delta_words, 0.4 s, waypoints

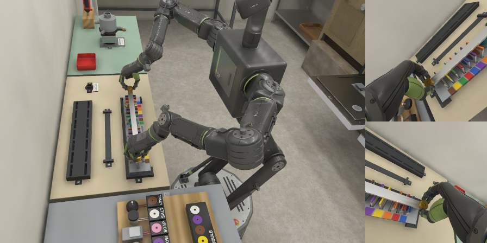R -172 850 1150, -1 100 0, -100 -1 1, 20, tips 15 29 124, 24 64 125, 6 63 125, -10 43 56, -22 41 51. L -86 852 727, -1 100 -1, 100 1 1, 17, tips 23 -31 124, 23 -66 126, 5 -61 124, -10 -42 56, -22 -42 51. Base. Camera 947, 6 67 74, 100 -9 0

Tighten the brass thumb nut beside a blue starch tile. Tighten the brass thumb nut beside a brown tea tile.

R right 1 down 4 tipaway 0 close 15t500517495i499493498m500491497r500500500l500500500 L up 1 away 2 tipaway 1 ccw 1 open 10t500506500i500495500m499494500r500500500l500500500 B500500500
